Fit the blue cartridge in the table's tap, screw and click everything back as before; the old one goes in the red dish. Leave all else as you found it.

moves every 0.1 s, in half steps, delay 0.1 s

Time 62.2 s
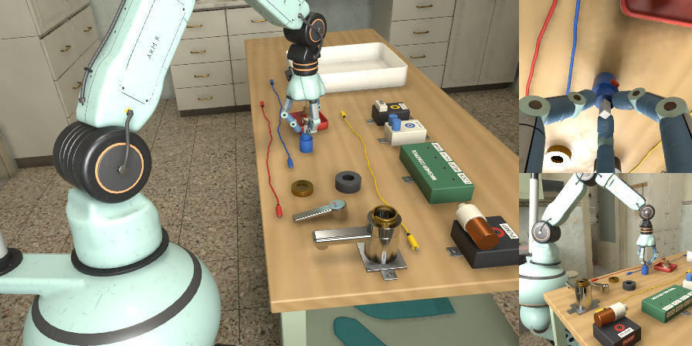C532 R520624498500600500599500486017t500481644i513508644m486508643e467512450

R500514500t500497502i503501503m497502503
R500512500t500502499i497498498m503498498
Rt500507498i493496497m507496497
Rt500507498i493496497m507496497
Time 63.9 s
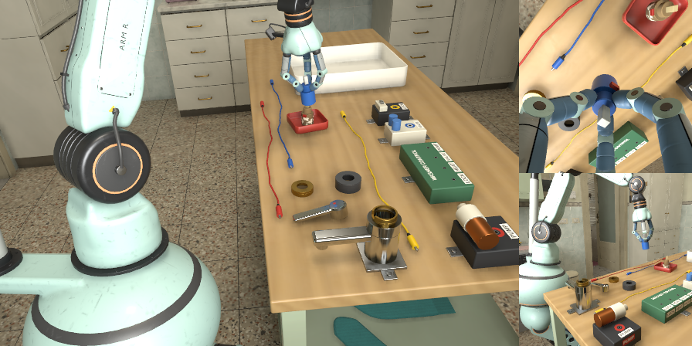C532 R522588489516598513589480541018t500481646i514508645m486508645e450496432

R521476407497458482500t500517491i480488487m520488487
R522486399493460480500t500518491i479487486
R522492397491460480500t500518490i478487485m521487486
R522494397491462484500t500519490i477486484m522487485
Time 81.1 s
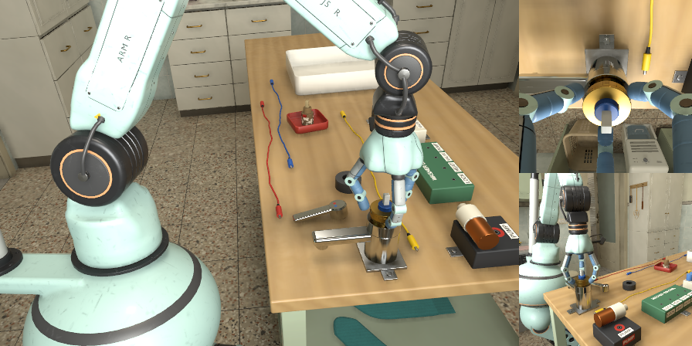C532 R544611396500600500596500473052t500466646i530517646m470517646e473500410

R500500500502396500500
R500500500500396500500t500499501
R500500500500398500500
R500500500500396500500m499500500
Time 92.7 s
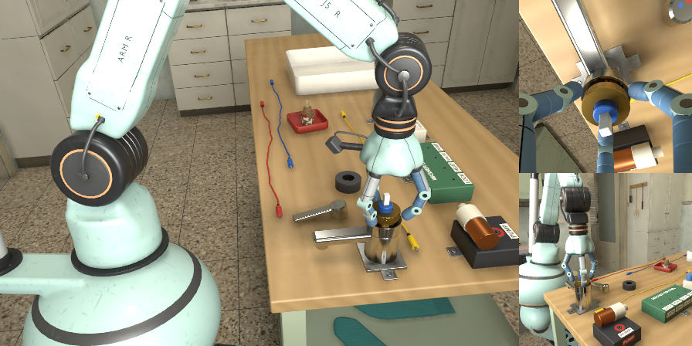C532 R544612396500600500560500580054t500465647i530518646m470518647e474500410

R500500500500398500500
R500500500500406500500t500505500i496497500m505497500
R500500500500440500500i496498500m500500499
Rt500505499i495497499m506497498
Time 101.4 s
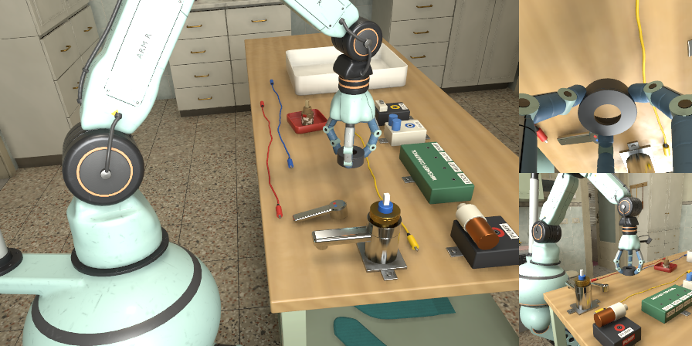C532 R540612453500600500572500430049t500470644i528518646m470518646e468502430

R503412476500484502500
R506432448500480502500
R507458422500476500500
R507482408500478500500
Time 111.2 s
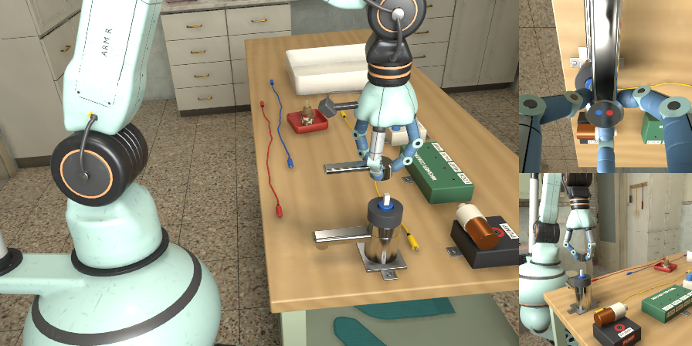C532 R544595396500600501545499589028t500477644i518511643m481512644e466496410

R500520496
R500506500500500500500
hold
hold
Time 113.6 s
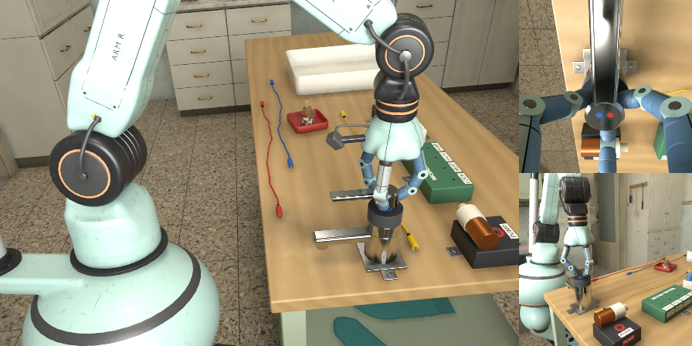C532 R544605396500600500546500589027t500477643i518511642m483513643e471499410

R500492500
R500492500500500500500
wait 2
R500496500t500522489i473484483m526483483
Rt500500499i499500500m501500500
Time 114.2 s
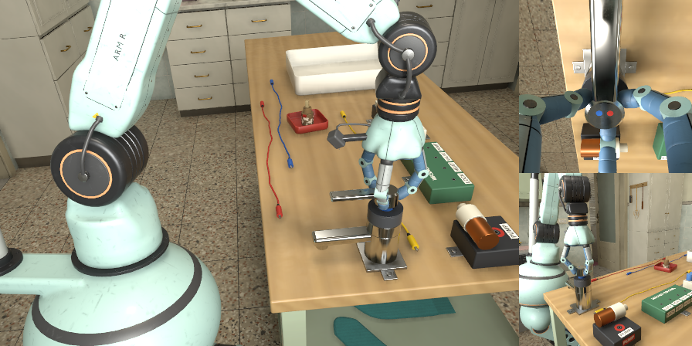C532 R544605396500600500546500589028t500477644i518511643m483513643e471499410

R500480500t500498500i501501500m499501500
R500460500t500500499i499500499m501500499
R498434500498500492500t500500499i500500499m499500499
R496424500499500484500t500498500i501501500m497501500
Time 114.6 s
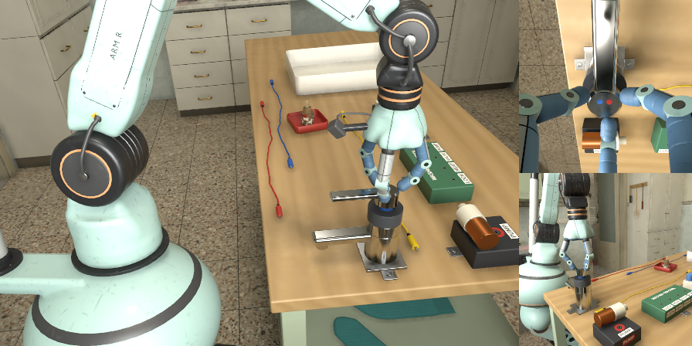C532 R545596396503600500546499589032t500475643i520513644m482514644e466496411

R496430500499500478500t500486502i514507502m485507502
R496438500499500472500t500486502i515508502m484506502
R496446500499500468500t500489502i513506502m487505502
R494450500499500468500t500494501m493502501
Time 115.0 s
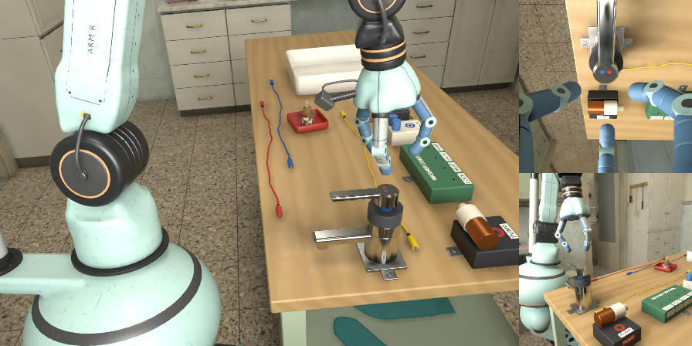C532 R544582396523597499544490589062t500461646i533520646m467520646e449491412

R496460500499500474500i504502501m496501501
R498468500499500478500
R498484500500500488500
hold
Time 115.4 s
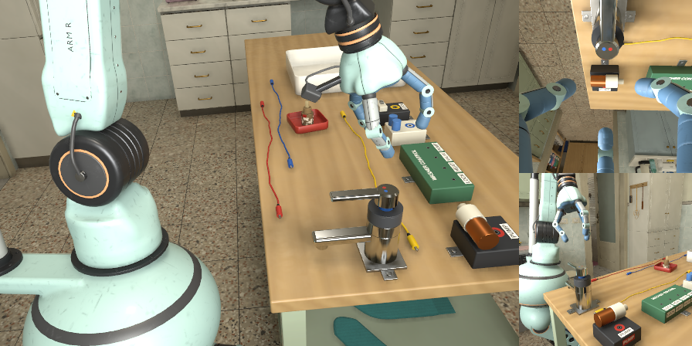C532 R544575396539592499542483589069t500458646i537521647m463521647e439490414

hold
hold
hold
hold
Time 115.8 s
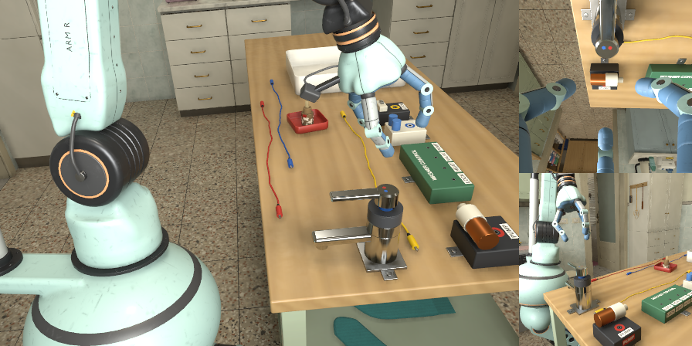C532 R544575396539592499542483589069t500458646i537521647m463521647e439490414

hold
hold
hold
hold
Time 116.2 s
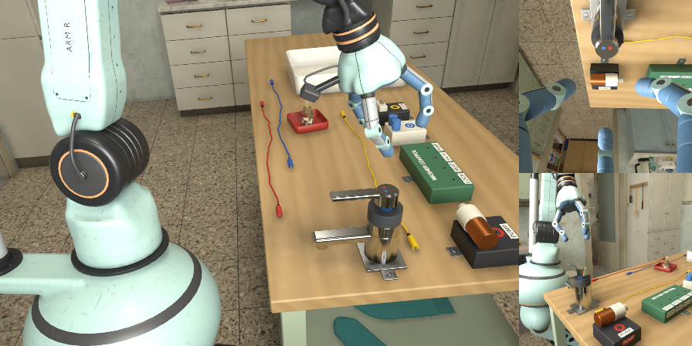C532 R544575396539592499542483589069t500458646i537521647m463521647e439490414

hold
hold
hold
hold
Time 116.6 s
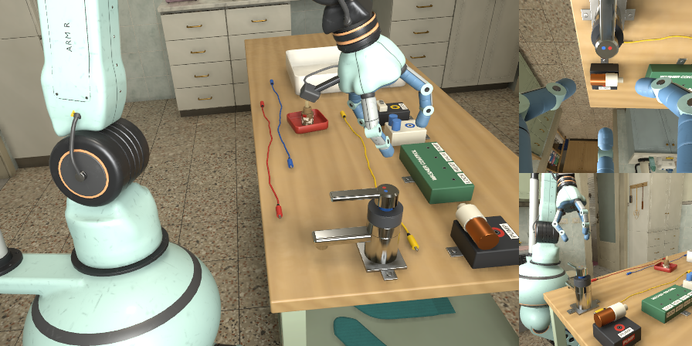C532 R544575396539592499542483589069t500458646i537521647m463521647e439490414

done
